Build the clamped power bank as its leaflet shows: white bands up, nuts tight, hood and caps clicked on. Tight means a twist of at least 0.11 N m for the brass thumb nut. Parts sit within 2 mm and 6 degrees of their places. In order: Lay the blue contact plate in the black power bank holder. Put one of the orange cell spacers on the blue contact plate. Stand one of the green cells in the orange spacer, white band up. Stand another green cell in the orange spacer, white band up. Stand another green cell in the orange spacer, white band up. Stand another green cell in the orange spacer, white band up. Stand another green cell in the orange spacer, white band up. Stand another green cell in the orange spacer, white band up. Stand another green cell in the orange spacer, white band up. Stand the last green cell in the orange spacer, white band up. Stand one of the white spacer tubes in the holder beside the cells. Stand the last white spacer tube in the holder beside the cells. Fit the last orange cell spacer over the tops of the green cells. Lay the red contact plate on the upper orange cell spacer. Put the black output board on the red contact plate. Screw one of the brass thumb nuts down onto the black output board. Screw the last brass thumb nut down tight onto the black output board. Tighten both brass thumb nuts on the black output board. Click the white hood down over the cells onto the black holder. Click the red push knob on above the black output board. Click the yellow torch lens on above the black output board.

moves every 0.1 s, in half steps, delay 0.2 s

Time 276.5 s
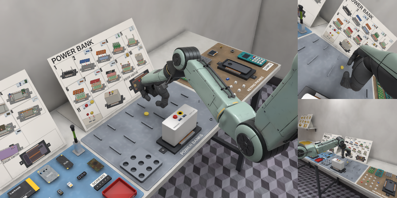C538 R498684480500600499425501566015t522533628i523580630m508552589r486548580e563631390

R489540511
R498528502
R502514498
R502506500
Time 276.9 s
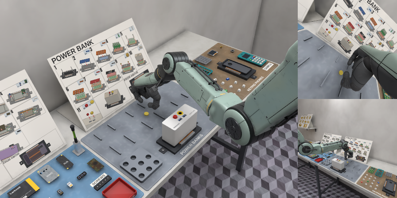C538 R493693486500600499425501566015t522533628i523580630m508552589r486548580e560628395

hold
R500500500
R500502500
R500516498
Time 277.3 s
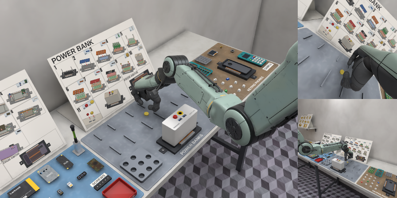C538 R493694486500600500425500566015t522533628i523580630m508552589r486548580e560629394

R500532500
R500536500
R500530500
R500524498500502500500
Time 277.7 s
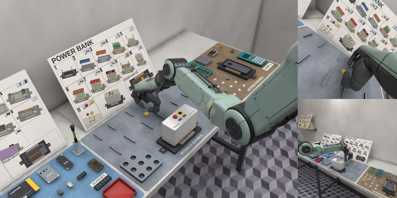C538 R493699486500600500425500566015t522533628i523580630m508552589r486548580e560628395

R500516498
hold
hold
Rt500502500i500498500
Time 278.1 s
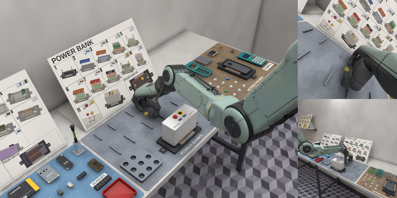C538 R493703485500600500426500567015t522533628i523580630m508552589r486548580e559628395

Rt500505500i500495500
hold
Ri501495500
Ri501495500
